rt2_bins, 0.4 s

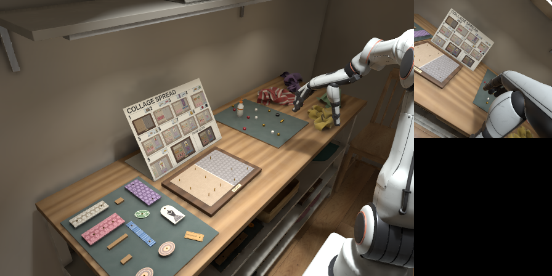R 429 -450 247, 0 0 -100, 100 0 0, 136, tips 21 -16 175, 30 148 177, 6 149 178, -18 150 173, -40 147 146. Base. Camera 76 600 790, 54 -64 -54, -75 -66 3

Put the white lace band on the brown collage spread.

0 127 128 95 128 128 128 0 128 128 128 128 128 128 128 128 128 128 128 128 128 128 128 128 128 128
